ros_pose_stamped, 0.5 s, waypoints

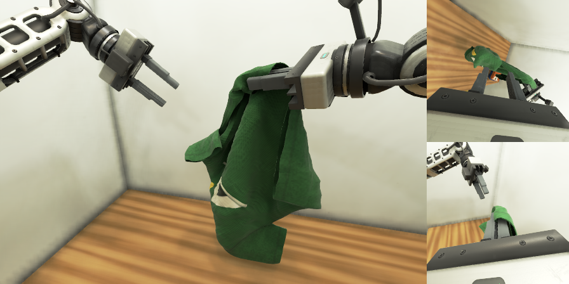R 492 14 1282, 51 85 -14, 81 -42 40, 3. L 533 202 1256, 21 -73 -65, 3 -66 75, 40. Base. Head 11 21. Camera 131 18 1303, 92 19 -35, 20 -98 0
right_pose: {position: {x: 0.4919, y: 0.0145, z: 1.2823}, orientation: {x: -0.567, y: -0.498, z: -0.625, w: 0.200}}
right_gripper: {position: 0.0032}
left_pose: {position: {x: 0.5328, y: 0.2023, z: 1.2555}, orientation: {x: 0.906, y: 0.057, z: 0.088, w: 0.411}}
left_gripper: {position: 0.0396}
base: {forward: 0.0000, left: 0.0000, turn_left: 0.000}
head: {pan: 0.199, tilt: 0.358}

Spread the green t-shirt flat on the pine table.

right_pose: {position: {x: 0.4793, y: -0.0098, z: 1.3157}, orientation: {x: -0.615, y: -0.561, z: -0.550, w: 0.070}}
right_gripper: {position: 0.0058}
left_pose: {position: {x: 0.5443, y: 0.1962, z: 1.2229}, orientation: {x: 0.905, y: 0.032, z: 0.117, w: 0.407}}
